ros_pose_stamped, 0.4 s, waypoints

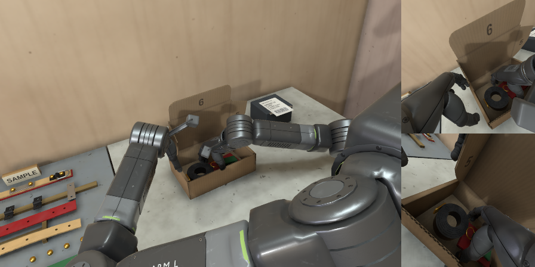R 511 0 17, 3 0 -100, 100 -3 2, 84, tips 14 -3 124, 24 96 125, 7 95 126, -10 40 66, -21 39 60. L 520 129 131, 2 -28 -96, -94 31 -11, 68, tips 15 -6 124, 23 -89 125, 6 -88 125, -10 -40 66, -21 -39 60. Base. Camera -44 433 658, 66 -48 -58, -63 -77 -10
right_pose: {position: {x: 0.5106, y: 0.0002, z: 0.0168}, orientation: {x: 0.717, y: 0.697, z: 0.010, w: 0.007}}
right_gripper: {position: 0.0839}
right_thumb: {thumb_x: 0.0139, thumb_y: -0.0032, thumb_z: 0.1239}
right_index: {index_x: 0.0237, index_y: 0.0963, index_z: 0.1253}
right_middle: {middle_x: 0.0070, middle_y: 0.0952, middle_z: 0.1258}
right_ring: {ring_x: -0.0097, ring_y: 0.0401, ring_z: 0.0659}
right_little: {little_x: -0.0212, little_y: 0.0389, little_z: 0.0598}
left_pose: {position: {x: 0.5201, y: 0.1294, z: 0.1307}, orientation: {x: 0.573, y: -0.807, z: 0.120, w: 0.075}}
left_gripper: {position: 0.0678}
left_thumb: {thumb_x: 0.0152, thumb_y: -0.0058, thumb_z: 0.1239}
left_index: {index_x: 0.0226, index_y: -0.0889, index_z: 0.1246}
left_middle: {middle_x: 0.0060, middle_y: -0.0884, middle_z: 0.1252}
left_ring: {ring_x: -0.0098, ring_y: -0.0405, ring_z: 0.0663}
left_little: {little_x: -0.0210, little_y: -0.0393, little_z: 0.0598}
base: {forward: 0.0000, left: 0.0000, turn_left: 0.000}

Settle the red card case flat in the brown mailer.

right_pose: {position: {x: 0.5081, y: -0.0014, z: 0.0010}, orientation: {x: 0.718, y: 0.696, z: 0.000, w: -0.002}}
right_gripper: {position: 0.0850}
right_thumb: {thumb_x: 0.0200, thumb_y: 0.0004, thumb_z: 0.1251}
right_index: {index_x: 0.0237, index_y: 0.0966, index_z: 0.1252}
right_middle: {middle_x: 0.0070, middle_y: 0.1055, middle_z: 0.1257}
right_ring: {ring_x: -0.0097, ring_y: 0.0402, ring_z: 0.0655}
right_little: {little_x: -0.0209, little_y: 0.0388, little_z: 0.0598}
left_pose: {position: {x: 0.5381, y: 0.0883, z: 0.1445}, orientation: {x: 0.564, y: -0.811, z: 0.145, w: 0.060}}
left_gripper: {position: 0.0640}
left_thumb: {thumb_x: 0.0153, thumb_y: -0.0068, thumb_z: 0.1239}
left_index: {index_x: 0.0248, index_y: -0.0825, index_z: 0.1254}
left_middle: {middle_x: 0.0060, middle_y: -0.0885, middle_z: 0.1252}
left_ring: {ring_x: -0.0099, ring_y: -0.0406, ring_z: 0.0662}
left_little: {little_x: -0.0207, little_y: -0.0393, little_z: 0.0598}
